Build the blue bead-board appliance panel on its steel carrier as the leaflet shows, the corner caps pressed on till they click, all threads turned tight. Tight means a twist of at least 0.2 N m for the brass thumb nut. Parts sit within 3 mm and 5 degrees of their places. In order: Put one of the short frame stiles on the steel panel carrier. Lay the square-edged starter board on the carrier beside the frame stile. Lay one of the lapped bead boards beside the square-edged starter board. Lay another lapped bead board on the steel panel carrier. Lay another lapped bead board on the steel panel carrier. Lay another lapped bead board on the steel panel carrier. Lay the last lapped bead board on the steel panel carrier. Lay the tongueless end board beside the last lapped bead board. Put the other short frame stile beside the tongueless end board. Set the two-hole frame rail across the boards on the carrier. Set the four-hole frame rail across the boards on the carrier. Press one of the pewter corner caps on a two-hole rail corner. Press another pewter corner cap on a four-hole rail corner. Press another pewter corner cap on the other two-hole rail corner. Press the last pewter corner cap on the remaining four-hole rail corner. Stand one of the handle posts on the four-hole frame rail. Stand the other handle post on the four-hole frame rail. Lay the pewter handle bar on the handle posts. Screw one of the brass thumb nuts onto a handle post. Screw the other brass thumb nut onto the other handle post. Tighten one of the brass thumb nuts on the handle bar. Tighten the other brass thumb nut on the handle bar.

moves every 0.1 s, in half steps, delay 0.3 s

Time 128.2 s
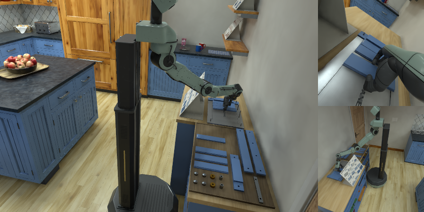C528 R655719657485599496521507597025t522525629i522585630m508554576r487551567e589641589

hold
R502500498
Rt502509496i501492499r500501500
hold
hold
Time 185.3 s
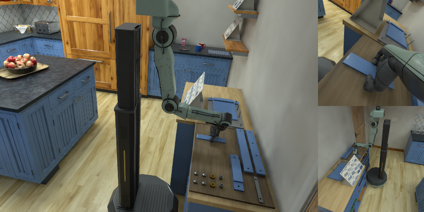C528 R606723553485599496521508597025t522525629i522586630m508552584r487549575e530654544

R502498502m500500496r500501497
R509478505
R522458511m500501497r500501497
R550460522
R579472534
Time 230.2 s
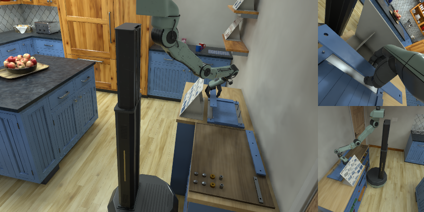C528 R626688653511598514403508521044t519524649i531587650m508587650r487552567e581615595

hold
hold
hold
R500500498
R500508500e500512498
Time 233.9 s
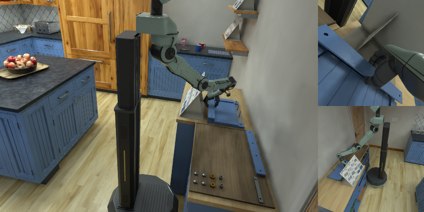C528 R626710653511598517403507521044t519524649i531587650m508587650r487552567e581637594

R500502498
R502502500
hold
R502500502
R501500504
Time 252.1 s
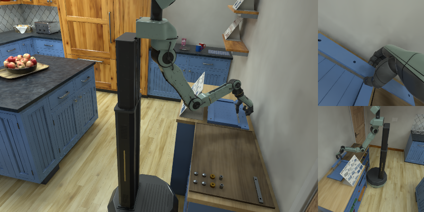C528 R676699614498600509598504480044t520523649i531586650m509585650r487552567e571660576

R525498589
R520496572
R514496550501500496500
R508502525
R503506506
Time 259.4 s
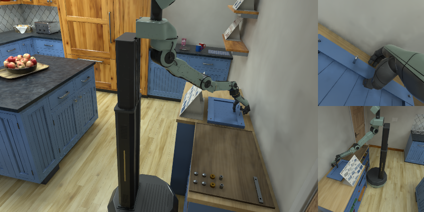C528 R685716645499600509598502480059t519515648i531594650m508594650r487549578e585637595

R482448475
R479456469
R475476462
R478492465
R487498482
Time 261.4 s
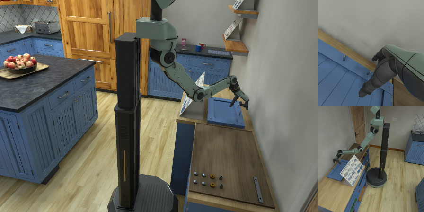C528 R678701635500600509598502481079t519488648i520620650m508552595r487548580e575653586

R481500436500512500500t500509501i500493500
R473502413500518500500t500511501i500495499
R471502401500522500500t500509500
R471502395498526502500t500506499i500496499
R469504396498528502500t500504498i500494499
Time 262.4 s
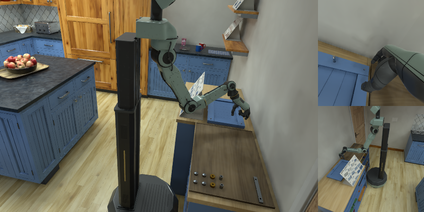C528 R665701593503600508585502448049t520507649i520598646m508552590r487548580e560670568

R470504393498536502500t502508484i502491495
R468502394498536500500t501508491i500497499
R462502395496536501500t500508496i500497499
R459502397496538503500t499500501i500498499
R453502400498538502500t500504500i501492497m500500497r500500498
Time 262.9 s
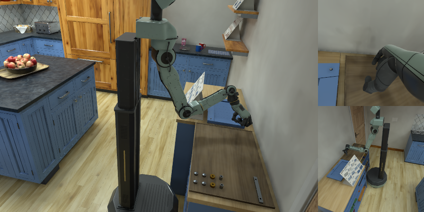C528 R658702567505600508566502425027t522522631i522585631m508552590r487548580e554673561

R447502403498538500500t500497499i500498500m500501500r500501500
R442502406498538500500t501502499m500500501r500500501
R437502411498538502500t501504500r500500501
R431502414498538502500t501506499i501495499m500500499r500500499
R426504419496538503500t500501500i500500501m499500500r500500499
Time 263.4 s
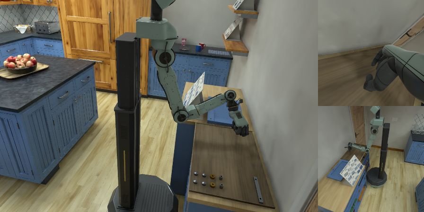C528 R645702539507600505536502407021t522527629i523580629m508553588r487549579e547677553

R422504424496536503500t500500499m499500500r500500501
R419502426498536500500t499500500m500500501r500500501
R415502429498536500500t500501500i500501500
R412502432498534502500
R412502433498532502500
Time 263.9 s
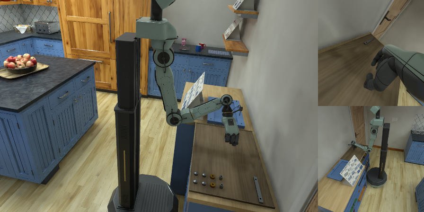C528 R625703517508600502502501400018t522530628i523581631m507552589r487548580e538680548

R414502433498532502500
R414502433498532502500
R414502431498530502500
R414502431498528502500
R412502432496524503500
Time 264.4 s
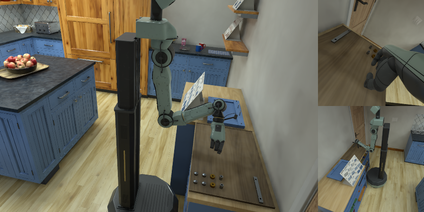C528 R600703498508600499471502404017t522531628i523581631m508553590r487549580e525682546

R414502433496522503500
R419502436498516500500
R428502445498510502500
R444502457
R463500470
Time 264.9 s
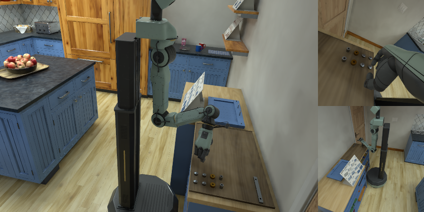C528 R576704479507600498450501413017t522531628i523581631m508553590r487549580e516683547

R484500487
R497500496
hold
hold
R506522497
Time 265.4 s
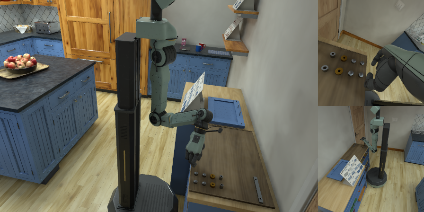C528 R565704471506600497448501415017t522531628i523581631m508553590r487549580e513683549

R509542494
R509554494498502498500
R506558497
R502554500
R500546500
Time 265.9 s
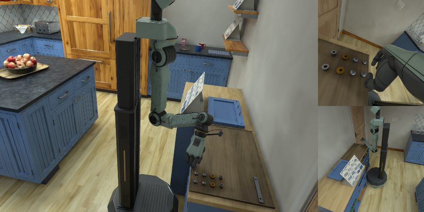C528 R567710470506600496447500415017t522531628i523581631m508553590r487549580e512683550

R500536500
R500526500
R500514500
hold
hold
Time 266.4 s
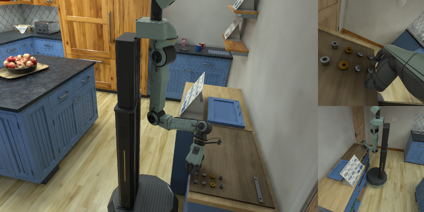C528 R567723470506600496447500415017t522531628i523581631m508553590r487549580e509682552

hold
R500498500500498502500t500503500i500496500
Rt500505500i500495500
hold
R500500502502500500500i501495500
Ri501495500
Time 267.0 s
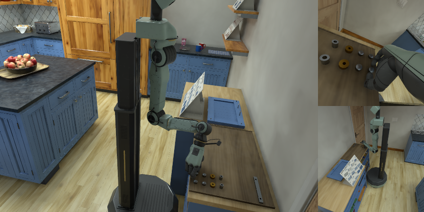C528 R567724470506600496448499415015t522532629i523580631m508553590r487549580e509682552

Rt500501500i501495500
Rt500502500i500499500
Rt500502499i500497498m500500499r500500499
Rt501506497i501493496m500499496r500500496
Rt501510495i502489494
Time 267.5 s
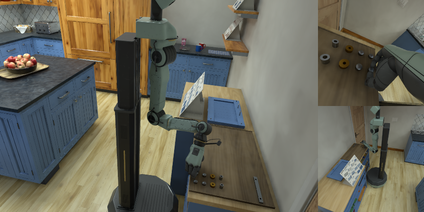C528 R567724470506600497448500415008t522536629i524573631m508553590r487549580e509682552

Rm500500496r500500496
Rt501511496i502489495m500500496r500500497
Rm500500496r500500497
Rm500500496r500500497
Rm500500496r500501497
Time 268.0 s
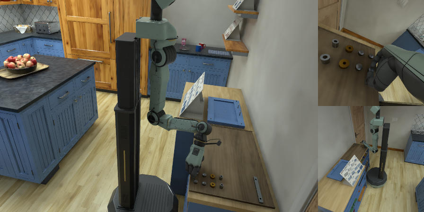C528 R567724470506600497448500415005t523538628i524572630m508552585r487549575e509682552

R500496500
R505474505m500500496r500501497
R512454514
R534452537m500501498r500501497
R556462558500498500500
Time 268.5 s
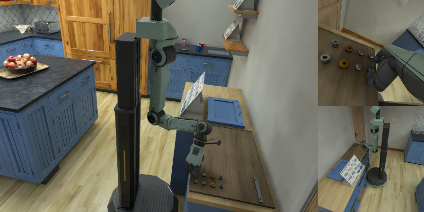C528 R568722470506600497448500415005t523538628i524572630m508552579r487550571e510682552

R561476565500486500500m500502499r500501498
R556488560500472502500
R552494554502464500500
R547496549502462500500
R542498546502462500500
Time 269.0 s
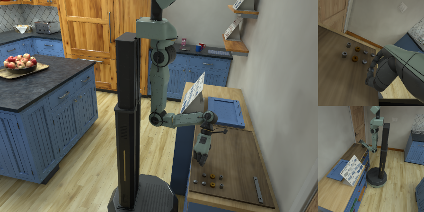C528 R579713483506600496454499411006t523538628i524572630m508554576r487551567e512683549

R539500542502462500500
R539502540502462498500
R537500539502462498500
R534500537502462500500
R534502537502462500500
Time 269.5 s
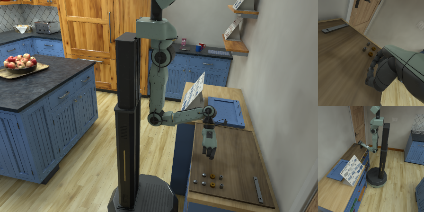C528 R593712497506600498491499400006t523538628i524572630m508554576r487551567e509682550

R534502537502462498500
R533500537502462498500
R528498536500462500500
R528500534500462500500
R528500536502462498500
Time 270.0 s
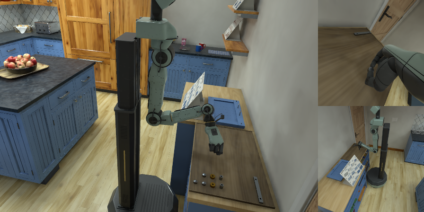C528 R601712506506600501524500403006t523538628i524572630m508554576r487551567e507682550

R526500536502462498500
R524500537502464498500
R522500537502464500500
R521500539500462500500
R521500539500462498500
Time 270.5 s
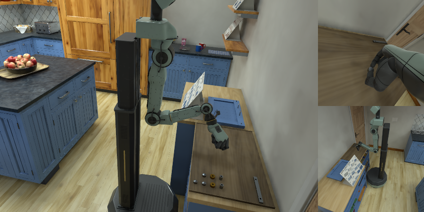C528 R609712516505600503557500418006t523538628i524572630m508554576r487551567e505682550

R518500538502462498500
R516500538502464500500
R517500540502464500500
R517500540502462500500
R515500540500462500500
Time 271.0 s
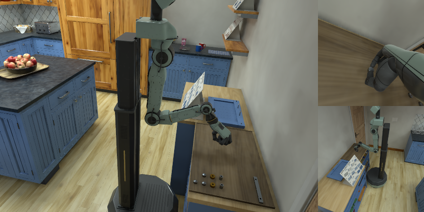C528 R615712527504600505582499443006t523538628i524572630m508554576r487551567e504682550

R513500540500464500500
R511500543502464500500
R509498543502462500500
R509498541502462500500
R507500543502464500500
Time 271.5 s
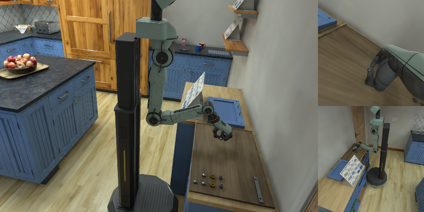C528 R619712538501600505597500476006t523538628i524572630m508554576r487551567e506682549

R505502544502464500500
R506500546502462500500
R504498546500462500500
R502500546500464500500
R500500549502464502500
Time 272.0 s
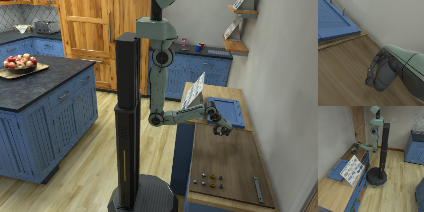C528 R621712551500600506599500512006t523538628i524572630m508554576r487551567e510682549

R498500551502464502500
R498500551500462500500
R499500553502462500500
R497500555502464502500
R495500558500464500500
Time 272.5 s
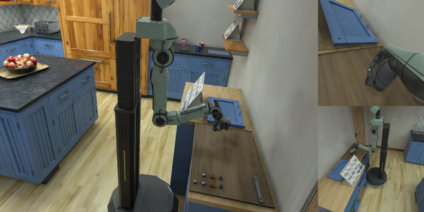C528 R621712564497600505589500546006t523538628i524572630m508554576r487551567e516683548

R496498561500462500500
R497498565502464502500
R496500574502468502500
R495500582502472500500
R493500590502484500500
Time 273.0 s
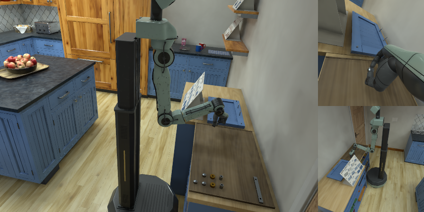C528 R620712583495600503564500577006t523538628i524572630m508554576r487551567e526682549

R493498592
R493500578
R496500560
R499504531
R501506508502500500500
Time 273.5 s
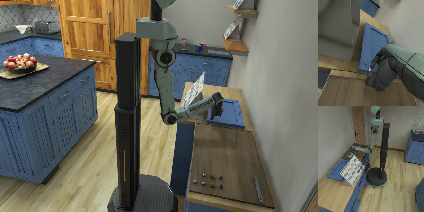C528 R618712606495600503553501585006t523538628i524572630m508554576r487551567e531681553

R500506500
R500504500
hold
hold
hold
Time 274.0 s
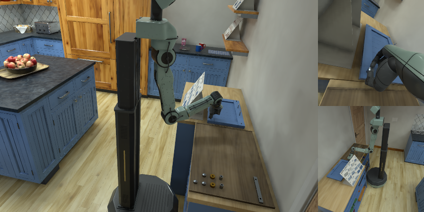C528 R618713610495600503553500585006t523538628i524572630m508554576r487551567e531681554

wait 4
R500502500498500500500
R500506500
R500510500
R500512500
R500512500
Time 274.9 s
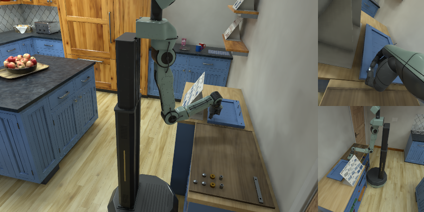C528 R618714610495600503553501585006t523538628i524572630m508554576r487551567e531681554

R498512500
R498512500
R500514500
R502512500
R500514498
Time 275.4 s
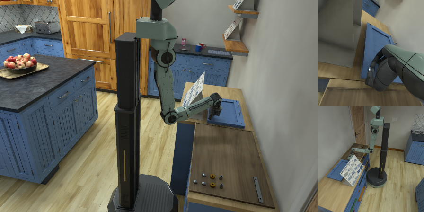C528 R618717610495600503553501585006t523538628i524572630m508554576r487551567e530681554

R500514498
R500514498
R500514498500500502500
R500512498
R500508498
R500502498
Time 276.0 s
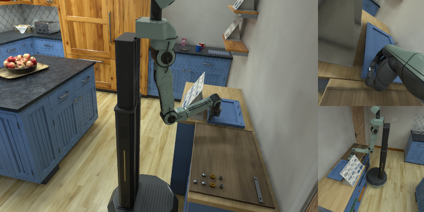C528 R618718611495600503553500585007t523537628i524572630m508554576r487551567e530681554

R500500498
hold
hold
R500500498t500506498i501494498
R500498498t500499500i500499500
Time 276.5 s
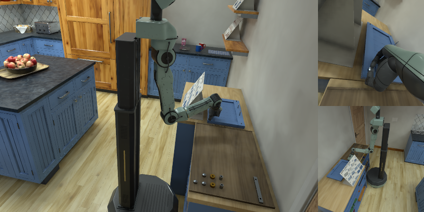C528 R618718611494600503553500585006t523538628i524572630m508554576r487551567e530681554

Ri500501500
R502494498
R499472492t500499500i500501499
R499452480t500498500i500501499
R498448454t500494501i499506500m500499503r500499502
R502454425500502500500t500494500i499508500m500498508r500499506
